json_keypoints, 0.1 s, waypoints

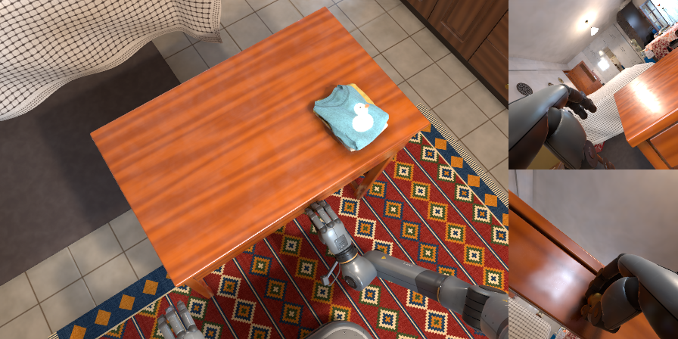R 536 -173 678, 97 3 -26, 26 2 97, 10, tips 18 34 123, 25 58 122, 6 63 123, -14 60 121. L 437 244 868, 57 4 -82, -82 -6 -58, 79, tips 16 1 123, 28 -94 125, 6 -95 125, -17 -94 121. Base. Camera 348 119 1834, 31 -18 -93, -53 -85 -1
{"right": {"points": [420.2, -176.5, 708.3, 532.2, -173.3, 662.8, 540.0, -172.6, 692.3], "thumb": [18.5, 33.7, 122.8], "index": [24.5, 57.9, 122.1], "middle": [5.6, 63.4, 122.5], "ring": [-13.8, 60.4, 121.2]}, "left": {"points": [367.9, 238.7, 966.2, 396.4, 241.0, 839.6, 477.2, 246.8, 896.6], "thumb": [16.3, 1.1, 123.5], "index": [27.9, -94.3, 124.9], "middle": [5.6, -94.7, 124.6], "ring": [-16.8, -94.4, 121.5]}, "base": [0.0, 0.0, 0.000]}

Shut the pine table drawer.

{"right": {"points": [426.2, -177.0, 710.8, 539.6, -174.6, 670.2, 544.7, -174.3, 689.5], "thumb": [18.7, 49.5, 117.3], "index": [23.9, 54.6, 120.9], "middle": [5.6, 60.7, 122.2], "ring": [-13.9, 60.3, 121.2]}, "left": {"points": [368.9, 238.3, 967.7, 396.0, 241.0, 840.8, 477.5, 246.4, 897.0], "thumb": [16.5, 1.1, 123.5], "index": [27.5, -93.6, 124.9], "middle": [5.6, -93.9, 124.6], "ring": [-16.4, -93.8, 121.4]}, "base": [-0.5, 0.0, 0.000]}
